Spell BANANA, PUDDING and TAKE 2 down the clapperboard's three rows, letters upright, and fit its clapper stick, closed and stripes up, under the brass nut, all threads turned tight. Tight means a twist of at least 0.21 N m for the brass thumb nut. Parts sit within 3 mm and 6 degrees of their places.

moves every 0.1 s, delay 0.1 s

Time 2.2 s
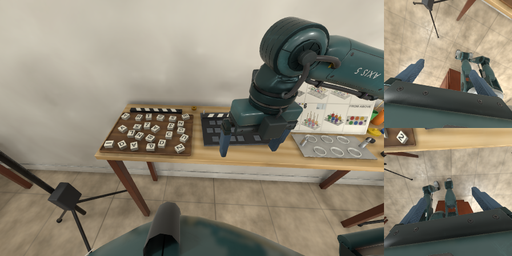C544 R535572305500600501599500514110e608536303 L399561274500600501599500515110e374521203 E492543

hold
R503500500
R507500501
R520500502
R537500504
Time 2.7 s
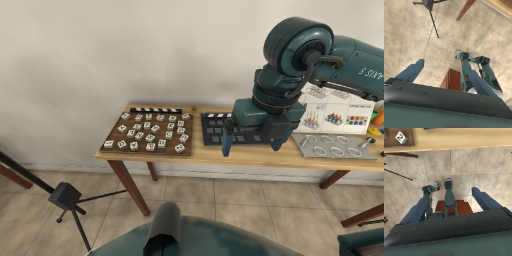C544 R537572306500600501599500514110e609537302 L399561274500600501599500515110e374521203 E492543

R549500506
R553500506
R548500506
R538500505
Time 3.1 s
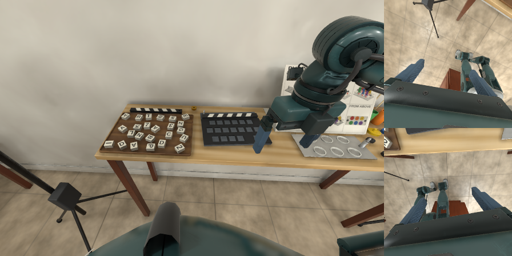C544 R558572308499600501599500514110e624539285 L399561274500600501599500515110e374521203 E492543

R525500503
R514500502500500500500
R505500501
hold
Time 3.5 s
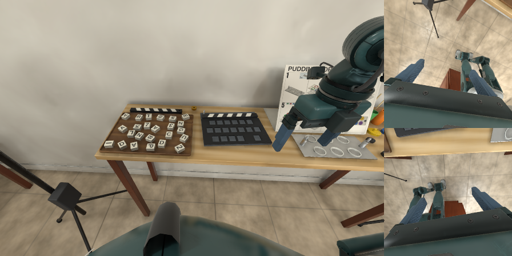C544 R567572309499600501599501514110e630540274 L399561274500600501599500515110e374521203 E492543

R500500500
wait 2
B501499496
B505497487
B510495473
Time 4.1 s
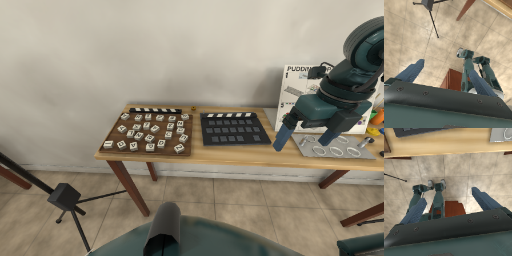C544 R567572310500600501599500514110e630540274 L399561274500600501599500515110e375521203 E492543

B515492460
B518490448
B522488439
B524486431
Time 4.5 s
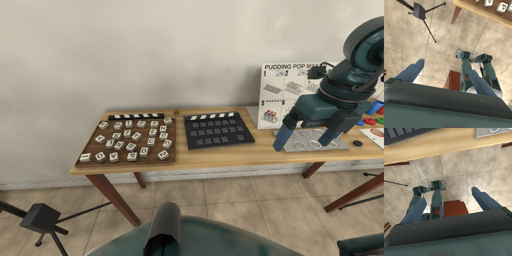C544 R567572309500600501599500514110e629540275 L399561274500600501599500515110e375521199 E492543

B526485426
B526484425
B526484426
B525485428
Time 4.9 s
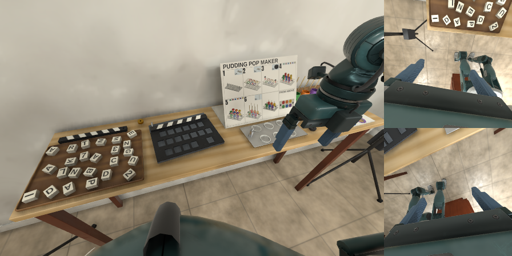C544 R567572309500600501599500514110e628540275 L399561274500600501599500515110e374521198 E492543

B524487433
B521488440
B518490449
B513492462
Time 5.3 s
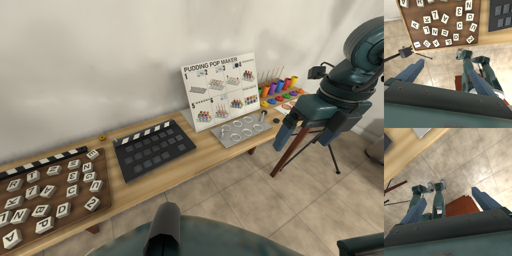C544 R567572309499600501599500514110e629540275 L399561274500600500599500515110e374521200 E492543

B509495475
B504498489
hold
hold
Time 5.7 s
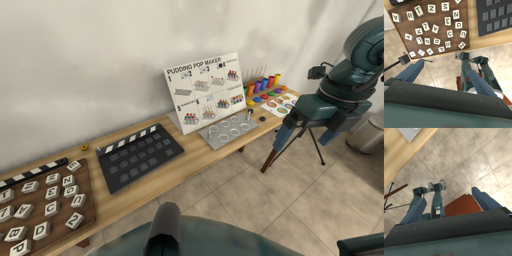C544 R567572309499600501599501514110e630540273 L399561274500600500599500515110e374521203 E492543

hold
hold
hold
E513501
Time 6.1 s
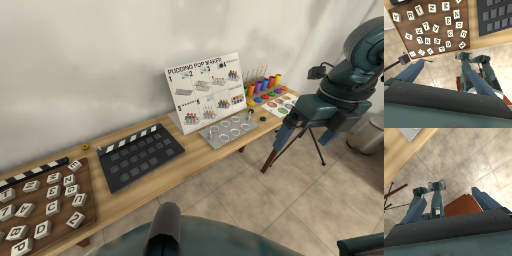C544 R567572309500600501599500514110e630540273 L399561274500600501599500515110e374521203 E492543

E539503
E574506
E606508
E627510
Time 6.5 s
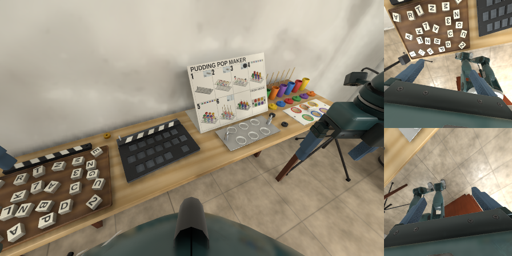C545 R581571296500600501600500496110e636540249 L409561293500600501600500496110e372521228 E503544

E635510
E627510
E604508
E568505
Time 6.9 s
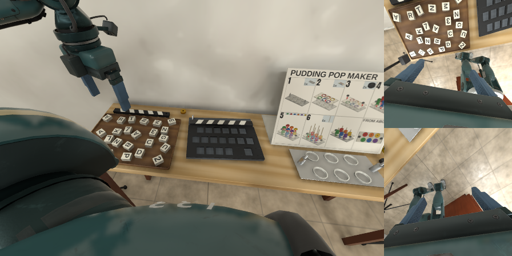C547 R604571245500600501583500444110e626539176 L456560333501600500583500444110e391520298 E535547

hold
hold
hold
hold
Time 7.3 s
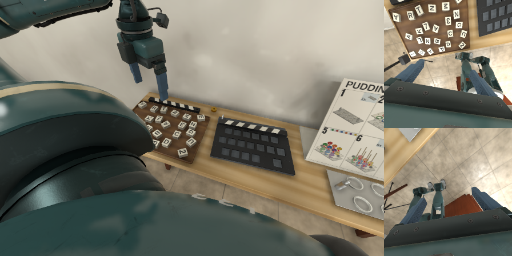C548 R606570228500600501572500430110e615539156 L475560340501600500572500430110e404520316 E545547

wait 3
L501500499
L503501497498500498500
L507502494496500496500e500499499
L512502490494500493500e500498498
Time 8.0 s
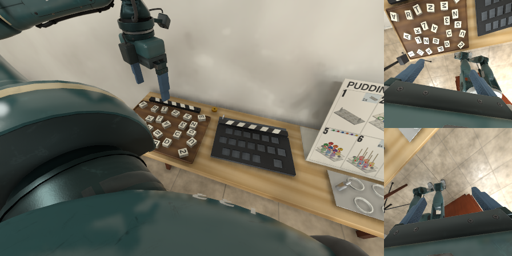C548 R606570227500600501571500430110e615539156 L476560339503600498572497430110e404520317 E545547

L518502486493500491500e500498499
L523502482490499488500e500498499
L527500479487497486500e499498498
L530497477485496484500e498498497
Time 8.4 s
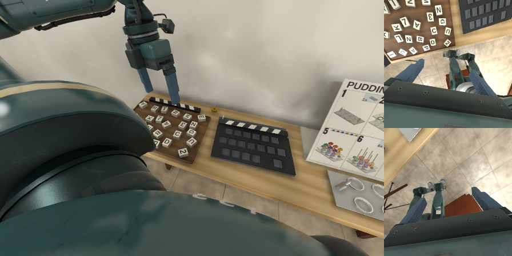C548 R606570228500600501571500430110e615539156 L484561332517597486570478433110e404519316 E545547

L534492475483494482500e498498497
L538487476481491480500e497497496
L539482479480488479500e498497496
L541475483478484478500e498497495
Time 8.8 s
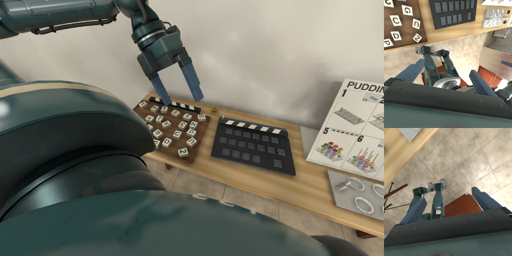C548 R606570227500600501571500430110e615539156 L499557322545583466566444450110e404518315 E545547

L541470491475481477500e498497495
L540467501474477478500e498497495
L536466514473473480500e498496495
L530468526472470482500e498496495
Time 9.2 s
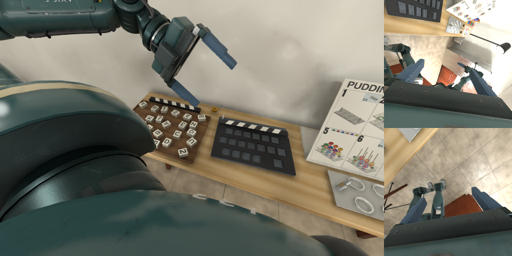C548 R606570227500600501571500430110e615539156 L516544320578548460550414494110e403517313 E545547

L524473539471466485500e498496495
L515482551470463488500e497497494
L505494560470461491500e498497494
L494507564469459495500e498497494
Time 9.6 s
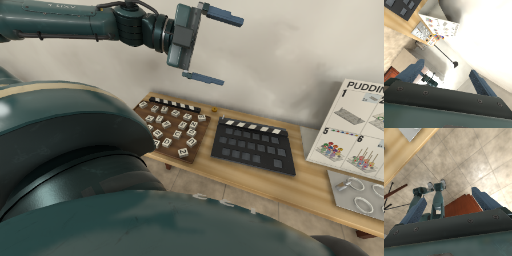C548 R606570227500600501571500430110e615539156 L525534338598518492520416551110e403515312 E545547

L483522564468458499500e497496494
L472535559468459502500
L462548549468460506500e498497495
L454555536468462509500e499496494
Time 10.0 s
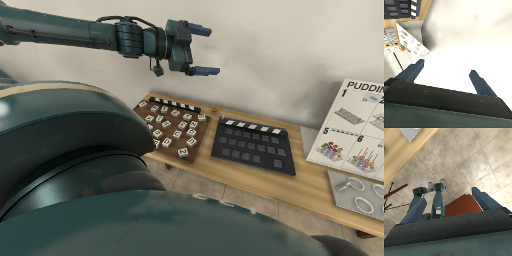C548 R606570228500600501571500430110e615539156 L517545364588525539477450583110e402514309 E545547

L448561522467464512500e499495494
L446563506468467514500e499496496
L446560492469471515500e499496496
L447554480470474515500e499497496
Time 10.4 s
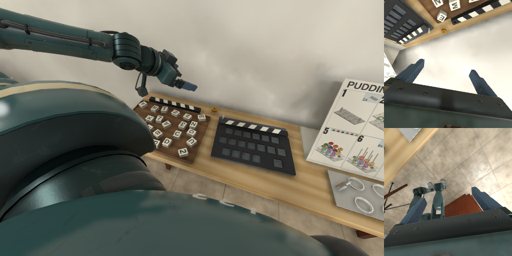C548 R606570228500600501571500430110e615539156 L495571371555563556440483578110e402512307 E545547

L450548471471477515500e499497496
L454540464472480515500e500497497
L460532461474483514500e500498498
L466524460476486512500e500498498
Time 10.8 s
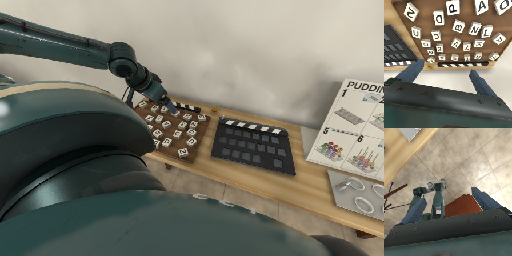C548 R606570227500600501571500430110e615539156 L474590359523591535419497559110e401511305 E545547

L471517462479488511500e500498499
L477511466482491509500e500499499
L482508472485493508500e499500500
L487505479489495506500
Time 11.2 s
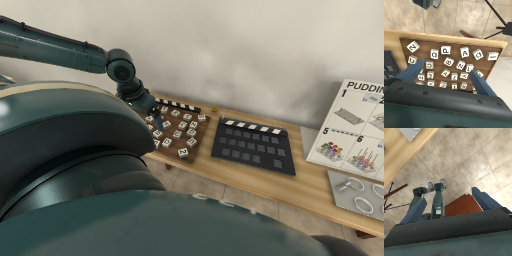C548 R606570228500600501571500430110e615539156 L463598343505599509411500546110e401510304 E545547

L492502486493497504500
L496501492496498502500
hold
hold
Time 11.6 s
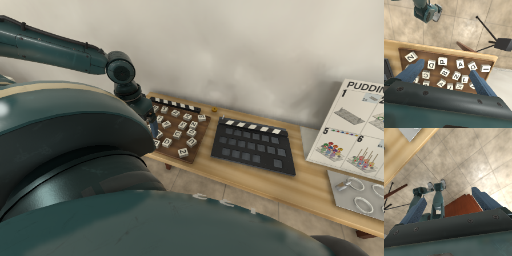C548 R606570227500600501571500430110e615539156 L460599338500600500409500541110e401509304 E545547

L502504505500503500460
L504510511500507500460
L509522523500513499460
L512532532500519499460
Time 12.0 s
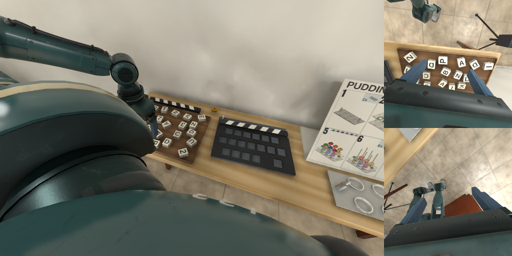C548 R606570228500600501571500430110e615539156 L461602341500600500412500548094e402511307 E545547

L513534533500520500460
L511531528501517500462
L507523519501511500500
L503515509501506500500
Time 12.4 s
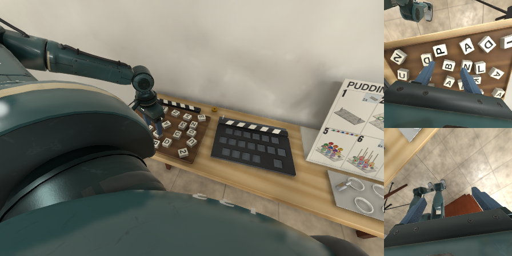C548 R606570227500600501571500430110e615539156 L466616354500600500427500569058e406525321 E545547

L502509504
L501505501
L500502500
hold
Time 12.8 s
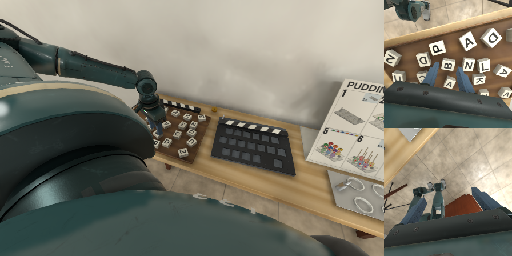C548 R606570227500600501571500430110e615539156 L467619355500600500430500571042e408528324 E545547

hold
L500500500
L500501500
L501505502500498500500
L501509503500496500500
L501512502
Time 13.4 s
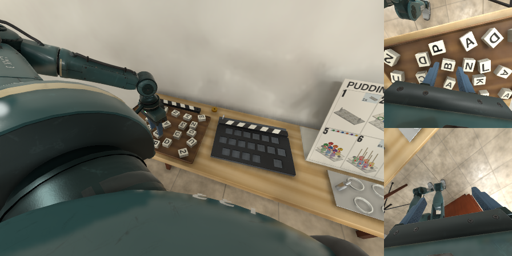C548 R606570228500600501571500430110e615539156 L467621356500600500428500570042e408529324 E545547

L500513501
L500510500
L500506500
hold
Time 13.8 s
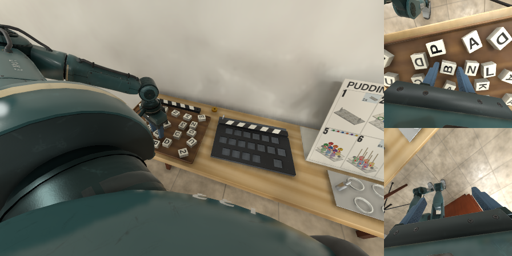C548 R606570227500600501571500430110e615539156 L467625356500600500427500569042e409532326 E545547

hold
L500500500500500500486
hold
hold
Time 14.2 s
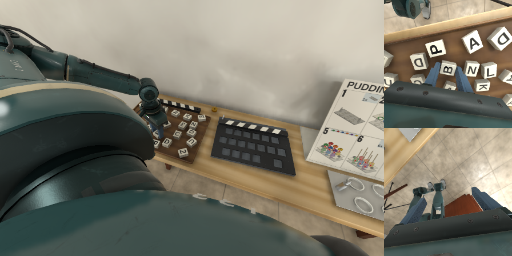C548 R606570228500600501571500430110e615539156 L467626356500600500427500569034e409532326 E545547

hold
hold
L500500500500500500495
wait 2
L500490500
L501479500500499500500
L505473500500496500500
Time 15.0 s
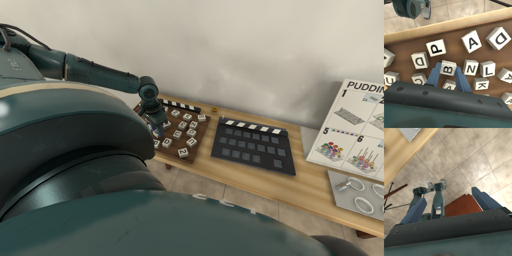C548 R606570227500600501571500430110e615539156 L467623356500600500427500568033e409531326 E545547

L512473500500491500500
L529479502500478500500
L546487503500465500500
L557495504501456501500
